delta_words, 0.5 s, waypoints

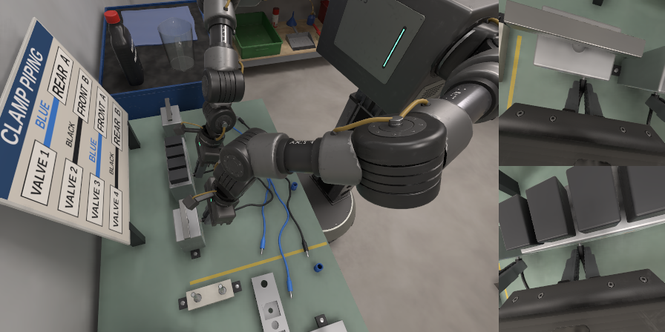R -131 631 398, -34 91 -26, -27 17 95, 11. L -89 630 252, -37 93 -8, -27 -2 96, 11. Camera 680, 3 83 56, 100 -4 0

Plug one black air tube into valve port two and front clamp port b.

R left 16 down 1 near 5 tipleft 1 close 11 L left 16 down 1 near 6 tipleft 1 close 11
